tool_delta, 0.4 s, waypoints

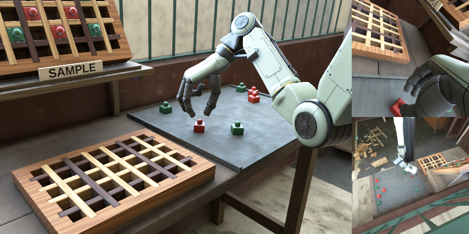R 77 316 842, -1 100 -1, -99 -1 -13, 26, tips 20 34 148, 30 79 150, 8 80 149, -14 49 79. Base. Camera 393, 1 37 93, 100 -3 0

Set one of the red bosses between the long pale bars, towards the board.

R494496503500499501503t500498500i501501500m500501500r500500500 B500500500
